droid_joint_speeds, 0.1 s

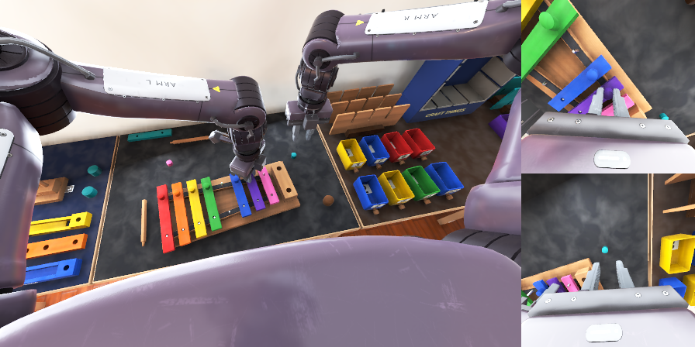R joints 112 40 -123 99 -69 14 -27, 497 -213 876, 0 0 -100, -10 -100 0, 30. L joints 99 3 -113 92 -67 8 52, 423 -39 820, 0 0 -100, 80 -60 0, 17. Torso joints 669. Base. Camera 119 -13 1363, 49 -9 -87, -19 -98 0

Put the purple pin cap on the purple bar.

[0.01, 0.00, 0.00, 0.01, 0.00, 0.00, 0.01, 0.73, 0.04, 0.02, 0.04, 0.04, -0.04, 0.03, 0.02, 0.73, -0.001, 0.000, 0.000, 0.00]
